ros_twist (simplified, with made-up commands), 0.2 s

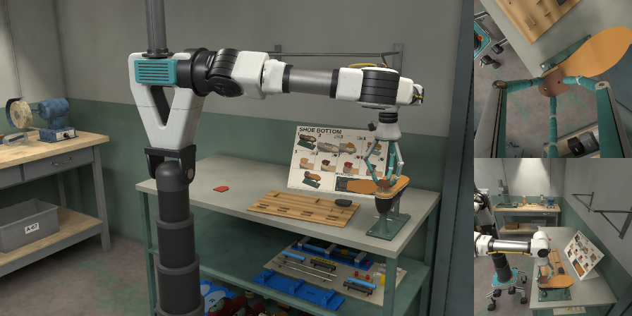R 441 -572 1004, 2 -2 -100, 37 -93 2, 47, tips 0 -29 198, 27 16 199, -25 15 199. Base. Camera -1046 -797 1501, 85 45 -27, 46 -88 -3

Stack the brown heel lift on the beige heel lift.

twist: {linear: {x: -0.001, y: -0.001, z: -0.025}, angular: {x: 0.00, y: 0.00, z: 0.00}}
gripper: {position: 0.032}
thumb: {thumb_x: 0.000, thumb_y: 0.000, thumb_z: 0.000}
index: {index_x: 0.000, index_y: 0.000, index_z: 0.000}
middle: {middle_x: 0.000, middle_y: 0.000, middle_z: 0.000}
cmd_vel: {linear: {x: 0.000, y: 0.000}, angular: {z: 0.00}}
